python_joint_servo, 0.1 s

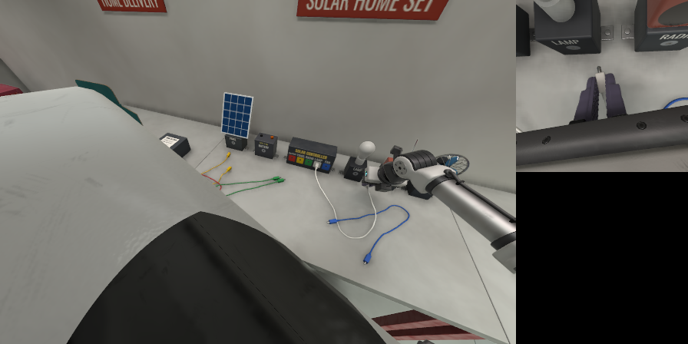R joints 54 97 -93 106 86 -58 23, 822 46 53, 41 26 -87, 53 -85 -1, 11. Torso joints 601. Base. Camera 229 55 545, 51 48 -71, 69 -73 0
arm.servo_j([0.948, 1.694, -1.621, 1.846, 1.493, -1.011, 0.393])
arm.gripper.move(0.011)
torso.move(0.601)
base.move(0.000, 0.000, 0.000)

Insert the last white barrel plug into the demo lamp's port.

arm.servo_j([0.895, 1.752, -1.627, 1.933, 1.391, -1.054, 0.738])
arm.gripper.move(0.000)
torso.move(0.603)
